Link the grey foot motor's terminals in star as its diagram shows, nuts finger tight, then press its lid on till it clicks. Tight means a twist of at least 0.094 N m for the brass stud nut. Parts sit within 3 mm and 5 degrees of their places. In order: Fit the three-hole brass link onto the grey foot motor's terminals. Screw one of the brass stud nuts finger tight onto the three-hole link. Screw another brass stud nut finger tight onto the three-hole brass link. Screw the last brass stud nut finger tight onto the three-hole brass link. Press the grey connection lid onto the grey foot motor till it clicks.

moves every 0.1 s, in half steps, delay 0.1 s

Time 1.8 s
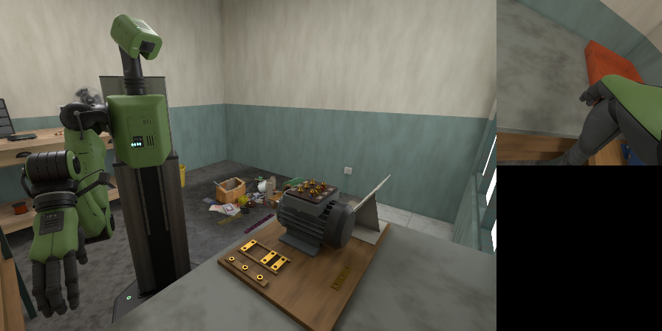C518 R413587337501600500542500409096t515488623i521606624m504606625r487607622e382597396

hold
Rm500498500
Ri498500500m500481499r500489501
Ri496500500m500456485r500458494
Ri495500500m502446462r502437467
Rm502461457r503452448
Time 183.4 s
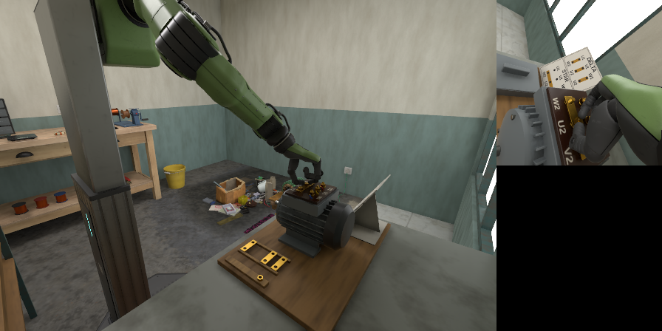C518 R540571407510598484600491502002t518535605i518559608m506544568r490541560e468485368

R498500501517568494500m500500497r500501497
R498502501518578491500m500500497
R498500501518586491500m500500497r500501498
R498500501515590490500
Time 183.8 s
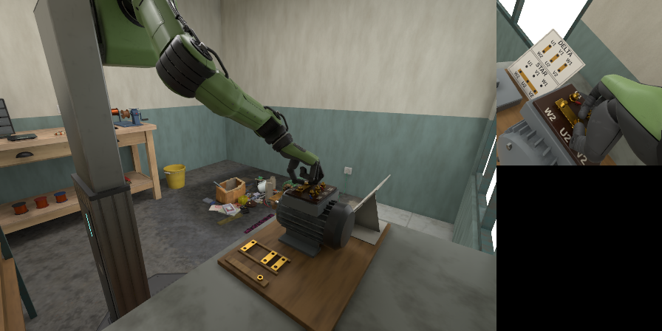C518 R539572407509599491591488460002t518535605i518559608m506544565r490542557e466492372

R499500503514590488500m500501499r500501499
R499500503512590487500
R499500503511590486500
R499500503509588482500
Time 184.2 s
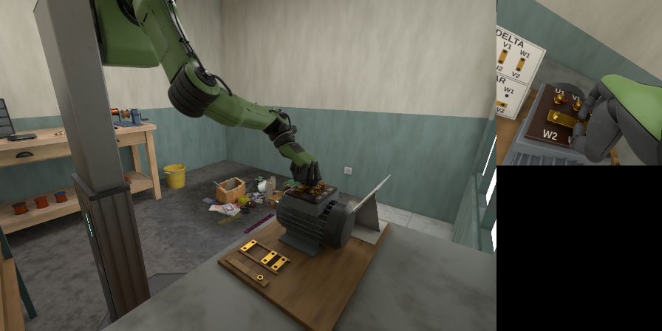C518 R539572407513599494542489410002t517534606i518558608m506545563r490543556e467505387

R500498504507586478500
R500498504504580478500
R500498504501568479500
R502498504500556482500
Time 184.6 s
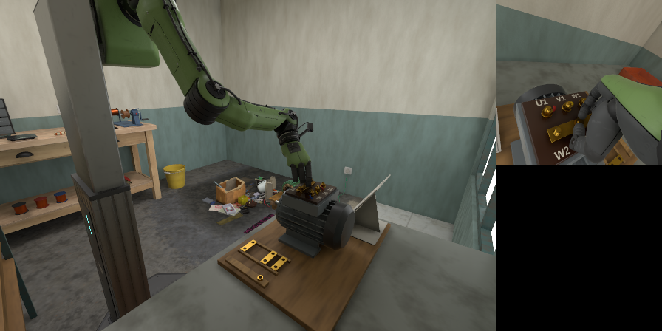C518 R539572407522597488489490401002t517534606i518558608m506545563r490543556e472510399

R502498504500540487500
R502498504499528489500t501504498i501495497
R502498504499518494500t500501499i500498499
R502500504501508497500t500499500i500501500
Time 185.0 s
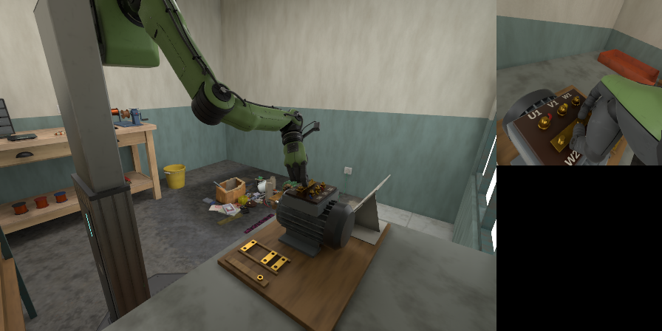C518 R539571407526595482468491406002t517534606i518558608m506545563r490543556e474511404

R503498501500486504500t500497501i500502500
R500498500500462513500t500496501i500503500
R500498496500432522500t500496500i500503500
R500498496497410529500t500498500i499504500m500500502r500499502
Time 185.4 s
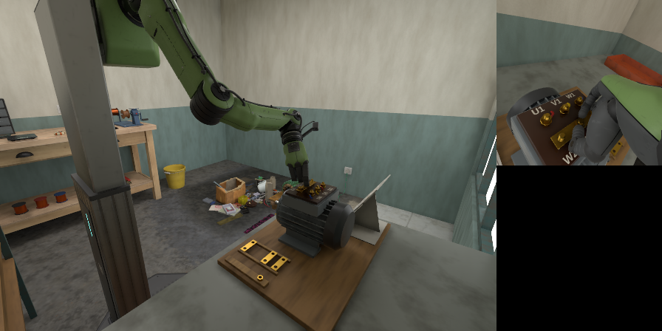C518 R540571407522597489492490401008t517530606i518562608m506545563r490543556e472509398

R500498496492394529500m500499506r500499505
R499498498488388524500m500500506r500498506
R500498500485384519500m500500506r500499506
R503500501483386515500t501504500i501495500m500500506r500499505
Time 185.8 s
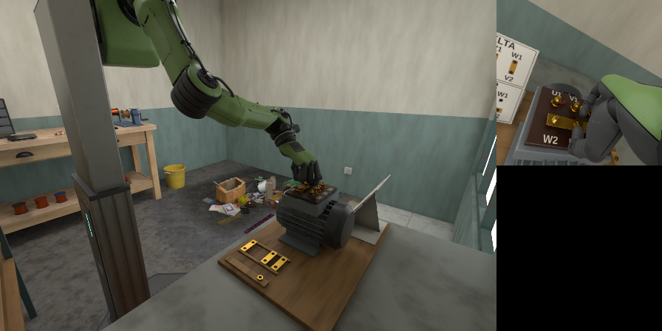C518 R539571407510599493566488426010t517529607i517565608m506544570r490540563e466501381

R503502501482390514500t501505500
R501502502481398512500i500494500r500500502
R501502502480414510500t500502500i501494500m500500501
R501502502483432506500t499497500i500497500
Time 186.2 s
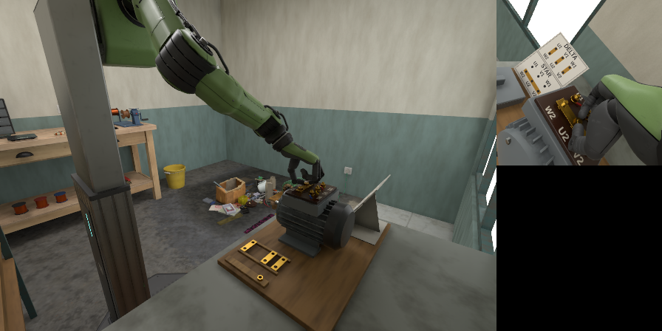C518 R539571407509599486599489489003t518534607i518559609m506544574r490540566e467487369

R500504500487450505500t500499499i501497498
R500504500490466503500t500502498i501496497m500500497r500500497
hold
R499500498500500500500m500500497r500500497
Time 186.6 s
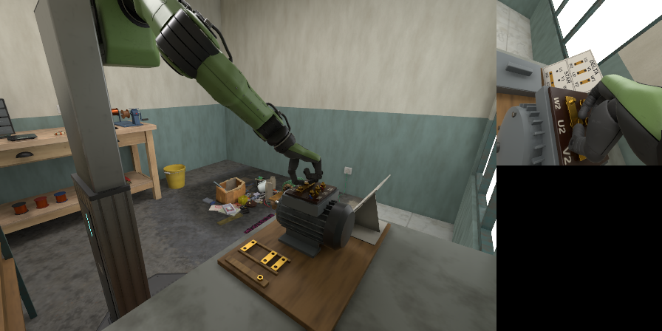C518 R540571407511598481598492516003t518533606i519559608m506544573r490540564e469483367

R499500498504512498500i500495497m500500497r500500497
R499500498508524498500i501494497m500500497r500500497
R499502498512540496500t500502499m500500497r500500497
R497502499515554495500i501493497m500500497r500500497
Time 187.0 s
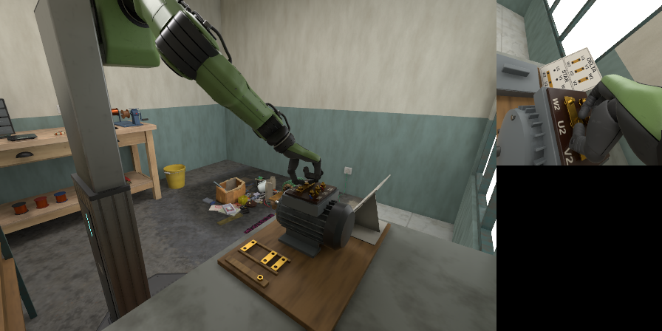C518 R540571407510598484600491502002t518534605i519559608m506544568r490540560e468485368

R498502501517568494500m500500497
R498502501518578491500m500500497r500501498
R498502501518586491500m500500497
R498502501515590490500m500501498r500501499
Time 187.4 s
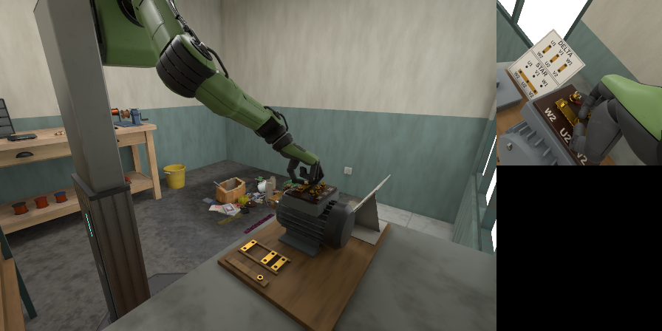C518 R539571407509599491587488453002t517534605i518559608m506544564r490541557e466495375

R498502501514590488500m500501498r500501499
R498500501512590487500
R498500501511590486500
R499500503509590482500r499501499
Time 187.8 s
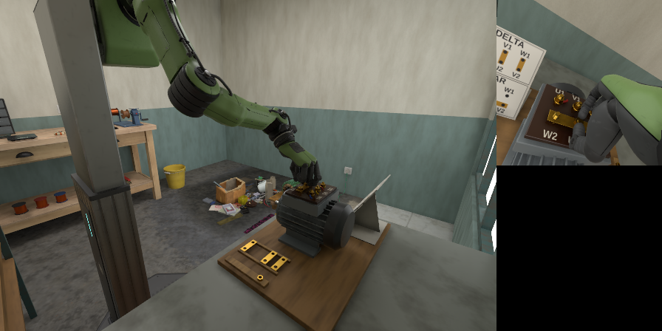C518 R539572407513599494542489410003t518534606i518558608m506545562r490542556e467505387

R499500503508586480500
R500500504505580479500
R500500504501568479500
R502500504500556482500
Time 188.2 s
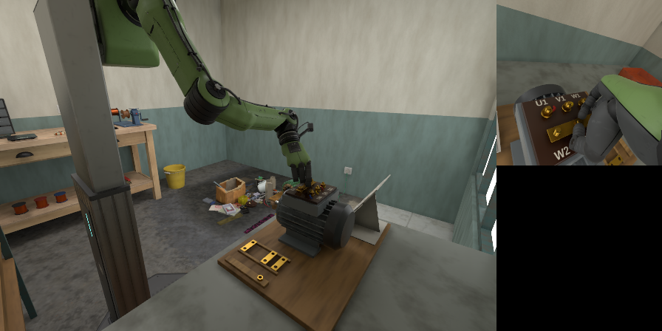C518 R539572407522597488489490401003t517534606i518558608m506545562r489543556e472510399

R502500504500540487500
R502500504499528489500t501502499i501495497
R504500503501516493500t500501499i500498499
R504500503500510496500t500499500i500501500
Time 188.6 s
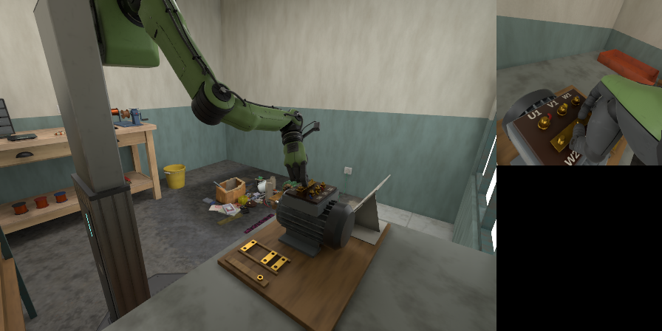C518 R539571407526595483468492406003t517534606i518559608m506545562r489543556e474511404

Rt500497501i500502500
R501500502t500496500i499503500
Ri499504500
Rm500500501r500500501
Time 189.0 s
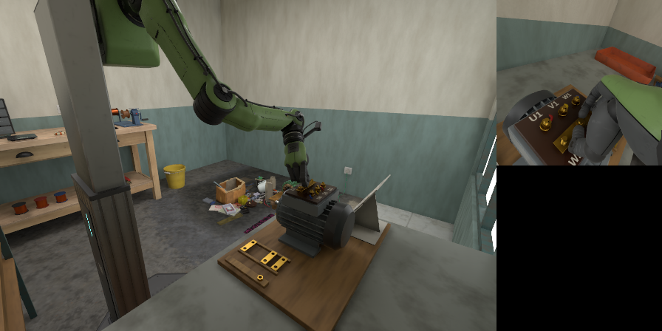C518 R540571407527595482466492406008t517530606i518562608m506545562r489543556e474511404

Ri500502500m500499505r500498505
Rm500498507r501497506
R500500500500490504500m500499507r501498507
R500500500501472511500m500500506r500499505
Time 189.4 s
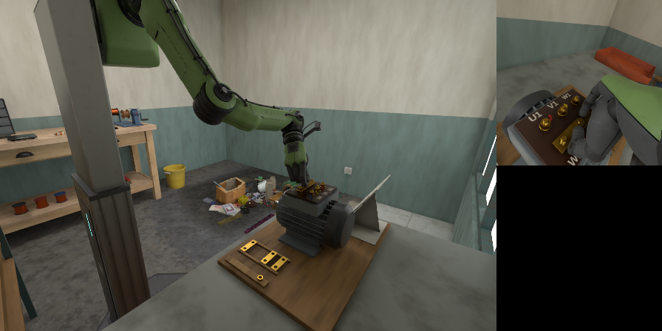C518 R540571408526595483468492406009t517530606i518564608m506543569r490540562e474511404

R498498496500446518500
R498498496497420526500m500500503r500500502
R500496496494400528500
R501496497490390525500
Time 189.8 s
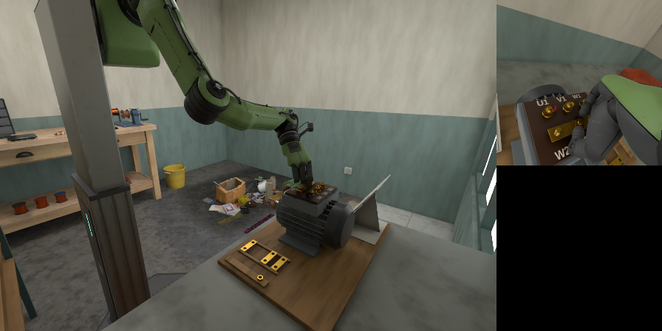C518 R539571407517598492520489403009t517530606i518564608m506543574r490540566e469507392

R501498497487386522500
R502500499483386520500
R503500501481388516500t501505501i501495500
R501502502482394514500
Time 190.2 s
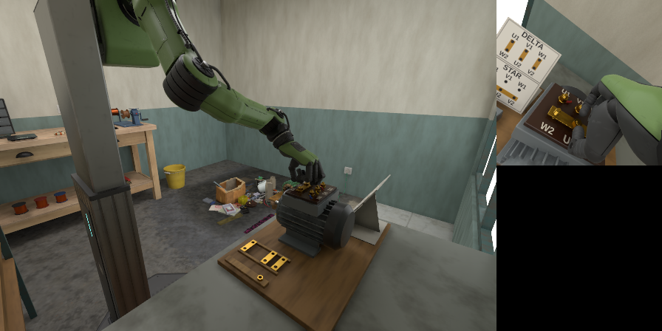C518 R539571407509599490585488449007t517531606i518563608m506543574r490540566e466495375

R501502502483406511500t500504500i500494499
R501502502484422508500i500494500
R501502502485440505500t500497499i500499499
R501504502488458504500t500500498i500497498m500500499r500500499
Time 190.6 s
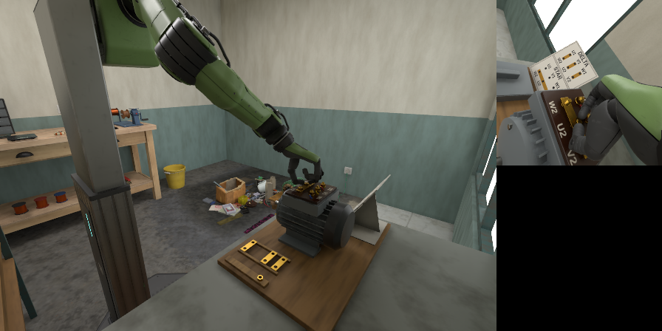C518 R540571407510598483599491505003t517533606i518559609m506543574r490540566e468484368

R500504500492476502500t501501498i501496497m500500497r500500497
hold
R497500499502506499500t500502500m500500497r500500497
R497500499506518499500i501495498m500500497r500500497
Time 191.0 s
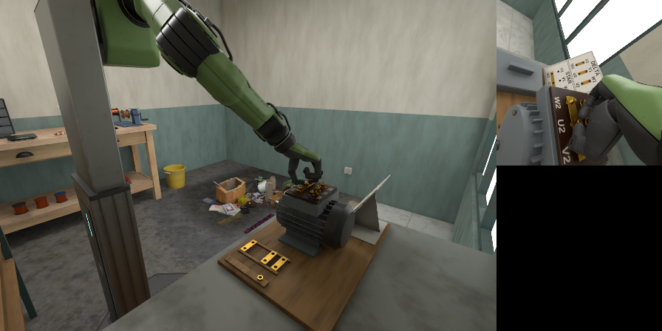C518 R540571407511598481598492516002t518534605i518559607m507543571r490540563e469483367

R499502498510532497500t500502499i501494498m500500497
R499502498513546495500t500503499i501493497m500500497r500500497
R497502499517562494500m500500497
R497502499519576493500m500500497r500501498
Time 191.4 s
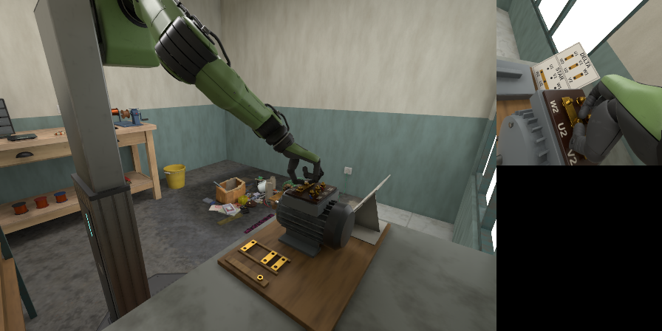C518 R539571407509599487599489487002t517534605i518559608m507543567r490540559e467487369

R497502499518584491500m500500497r500501498
R498502501515588490500m500501498
R498502501515590490500m500501498r500501498
R498502501514590488500
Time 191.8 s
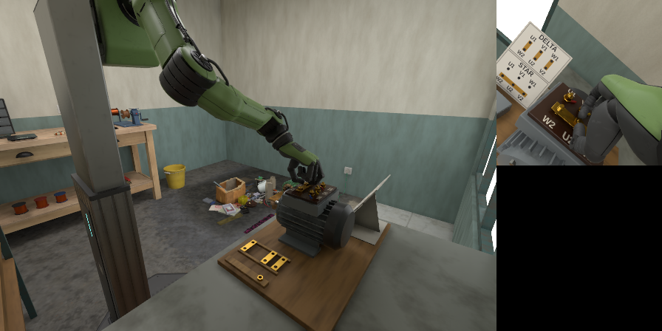C518 R539571407510599493574488434003t517534605i518559608m507544564r490541557e466499379

R498502501512590485500
R498502501510590484500m500501499r500501500
R499502503509588482500
R499502503505584479500
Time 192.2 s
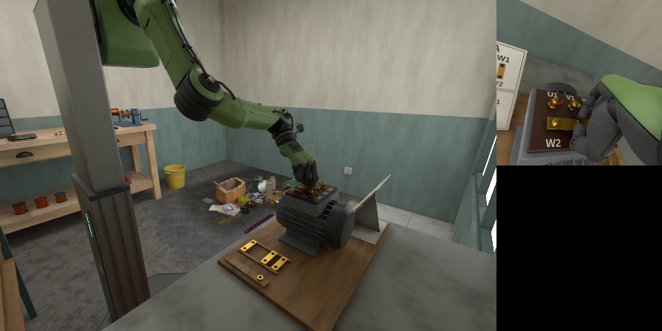C518 R539571407515599493528489405003t517534606i518559608m507545563r490542556e468506389

R500502504503576479500
R500500504502564481500
R502500504501548484500
R501500502500534487500
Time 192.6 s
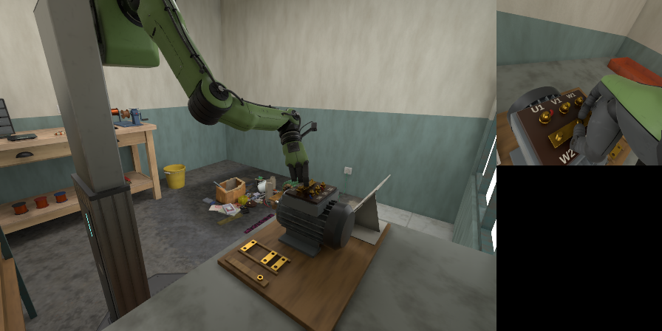C518 R539571407524596486480490403003t517534606i518559608m507545562r490543556e472510400

R501500502500522491500t501502499i501497499
R501500502500514496500t501500500i500500499
R503500501501498502500t500498500i500502500
R503500501501476511500t500496501i499503500
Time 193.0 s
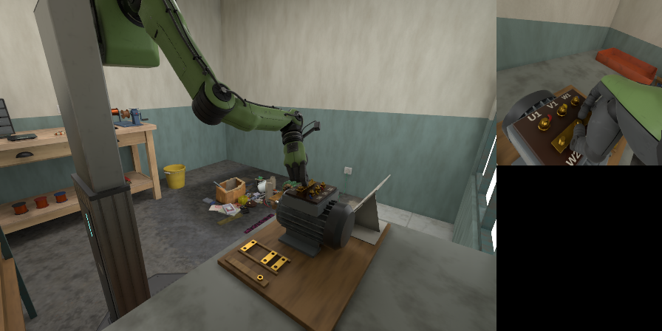C518 R539571407526595483469491405004t517533606i518560608m507545562r490543556e474510403

R499500498501448520500t500496500i500504500
R496498497497420526500t500498500i499504500m500499505r500498504
R498496496494400528500t501500500i500502500m500498507r500499505
R501496497490390525500t501500500m500498507r500499505
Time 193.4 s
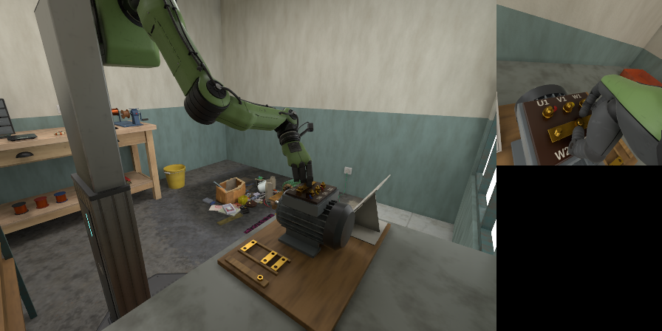C518 R539571407518598491511489401010t517530606i518564608m507544565r490541558e471509396

R502498499487386522500m500500506r500499505
R502500499485386519500m500500505r500499505
R501502502483388515500t500505500i500495500
R501502502482394514500
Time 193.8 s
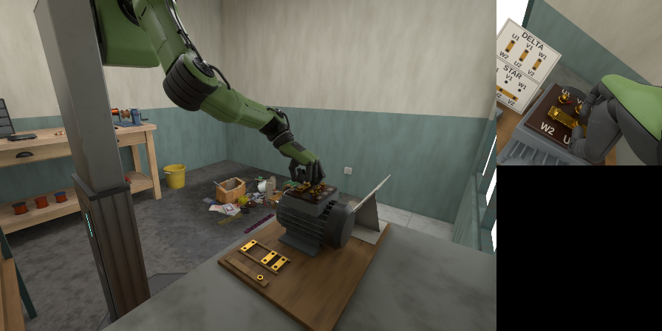C518 R539571407509599491585488449007t517531606i518563608m507543574r490540566e466495375

R501502502481406512500i500495500
R501502502482422509500t500502500i501495500
R503502501485440505500i501495500
R501502502488458504500t500498499i500498499
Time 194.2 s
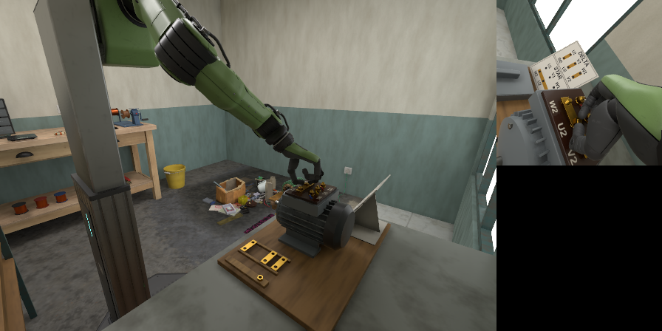C518 R540571407510598483599491505001t517534607i518558608m507543574r490540566e468484368

R500502500492476502500t501501498i501497498m500500498r500500498
Rm500500497r500500497
R500502500502506499500m500500497r500500497
R498502501506518499500m500500497r500500497
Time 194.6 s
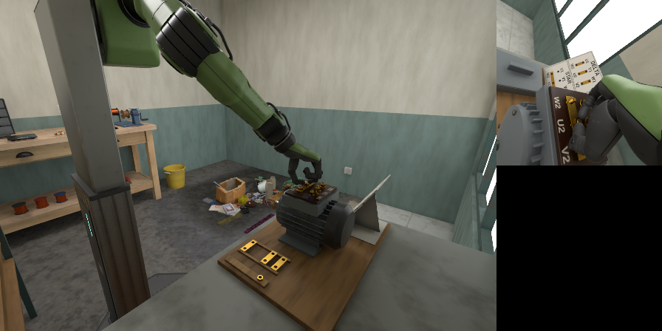C518 R540571406511598481598492516001t518534605i519558608m507543571r490540563e469482367

R498502501510532497500m500500497
R498502501514546497500r500501498
R497502499517562494500i500496498m500501498r500501498
R497502499519574493500t500501499i500495498m500501498r500501498
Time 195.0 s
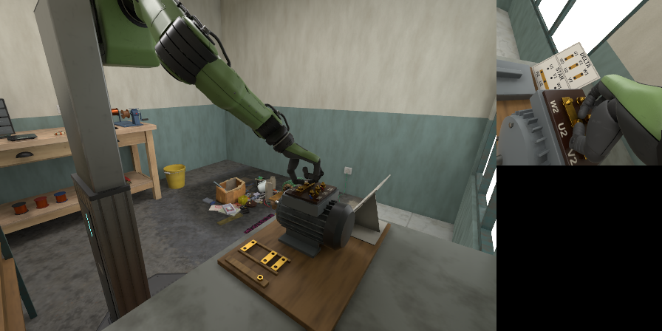C518 R539571407509599487599489487001t518535605i519559608m507544568r490541560e467487369

R497502499518584491500t500502499i500494497m500500497r500501498
R497502499515588490500i501494497m500500497r500501498
R498502501515590490500r500501498
R498502501514590488500m500501498r500501498
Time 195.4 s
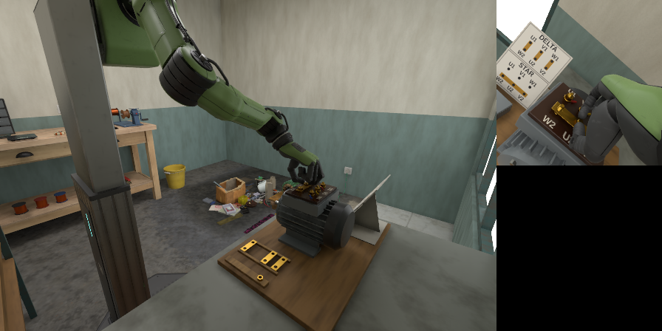C518 R539571407510599493574488434002t518535605i518559607m507544564r490543558e466499379

R498502501512590485500
R498502501510590484500
R499500503507588483500
R499500503505586479500
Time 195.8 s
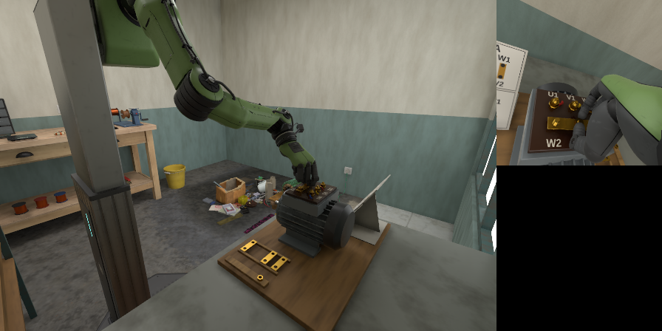C518 R539571407516598492521489403002t517534605i518559607m507545563r490543556e469507392

R499500503503576479500
R499500503501564479500
R499500503501548484500
R499500503501534488500
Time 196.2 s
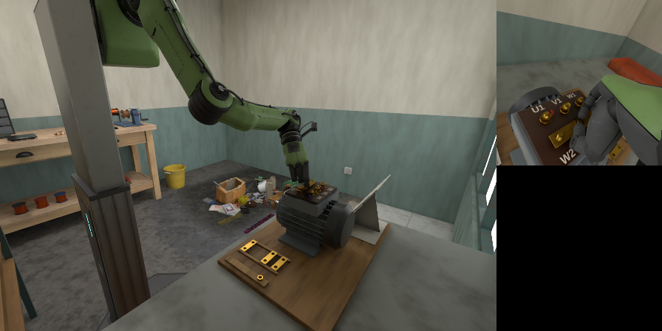C518 R539571407525596485476491403002t517534605i518558607m507545563r490543556e473510402

R501500502500522491500t500502499i500497499
R501500502500514496500t499500500i500499500
Rt500498500i500502500
Rt501496502i500503500
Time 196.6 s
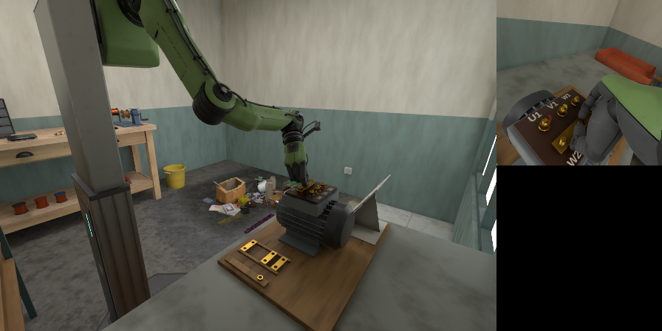C518 R539571407527595482466492406003t517534605i518559608m507545563r490543556e474511404

Rt501496500i500504500
Ri499504500m500499504r500498504
Rt500499500m500500506r500499505
Rm500500506r500499505
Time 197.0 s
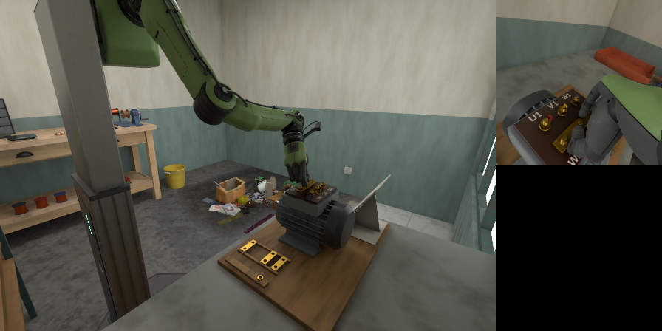C518 R539571407527595482466492406009t517530606i518564608m507544567r490542560e474511404

R500500500500498500500m500500506r500499505
R500500500501482506500m500499505r500499504
R499498498501460515500r500499503
R498498496500432522500
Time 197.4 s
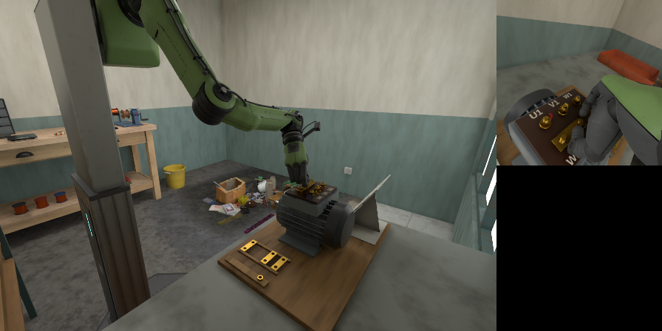C518 R539571408524596486479491403009t517530606i518564608m507543573r490541565e473510401

R500498496497408529500
R500498496492394529500
R501496497488386524500
R502498499485386519500
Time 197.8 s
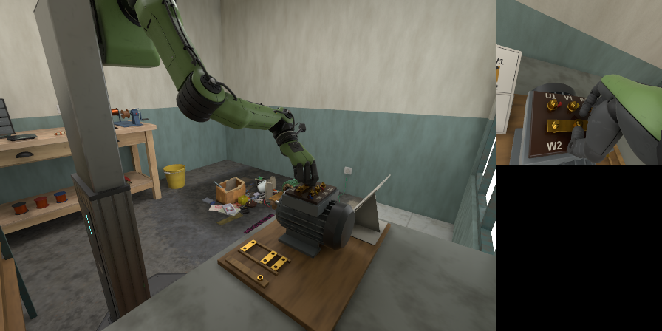C518 R539571407512599493549488414009t517530606i518564608m507543574r490540566e467504385

R503500501483386515500t500504500i500496500
R501502502482390514500t500505500i501495500
R501502502481398512500i501495500
R501502502482414509500i501495500
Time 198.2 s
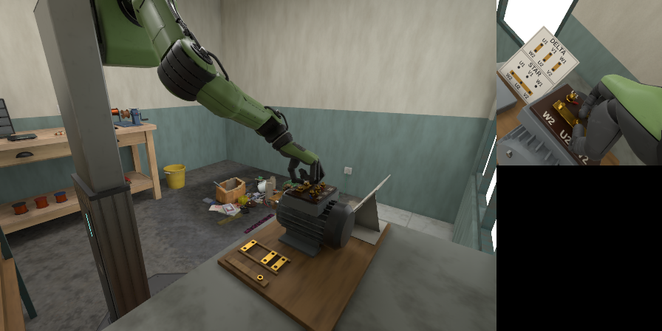C518 R539571407509599488596489474003t517534607i518560608m507543574r490540566e467490371

R501502502483430506500t500499500i500495500
R501502502487450505500t500500498i500496498
R500502500490466503500t501508495i502490493m500500498r500500498
Rt502516491i504484489m500500497r500500497
